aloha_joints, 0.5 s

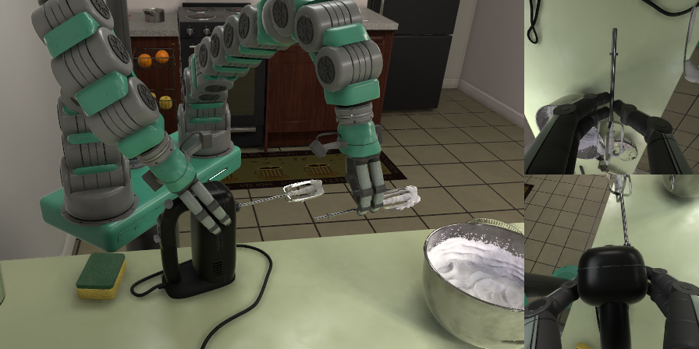R joints 39 2 0 27 35 24 -20, 477 -328 149, 29 46 -84, 84 -53 0, 72, tips 0 -45 145, 12 44 147, -12 45 146. L joints -47 19 7 3 -14 33 -15, 711 -194 173, 27 -6 -96, -68 70 -23, 1, tips 0 9 144, 12 -9 146, -12 -9 146. Camera 925 -912 612, -45 76 -47, 85 52 3
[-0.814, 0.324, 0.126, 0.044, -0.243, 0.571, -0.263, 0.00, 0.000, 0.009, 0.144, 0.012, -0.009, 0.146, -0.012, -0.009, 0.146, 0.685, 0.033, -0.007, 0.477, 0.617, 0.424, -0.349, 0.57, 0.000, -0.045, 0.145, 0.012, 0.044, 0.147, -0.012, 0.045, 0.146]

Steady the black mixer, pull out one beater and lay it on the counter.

[-0.791, 0.344, 0.121, 0.094, -0.240, 0.504, -0.253, 0.00, 0.000, -0.005, 0.137, 0.012, 0.003, 0.141, -0.012, 0.003, 0.141, 0.684, 0.033, -0.007, 0.476, 0.617, 0.424, -0.348, 0.45, 0.000, -0.015, 0.140, 0.012, 0.021, 0.144, -0.012, 0.021, 0.143]
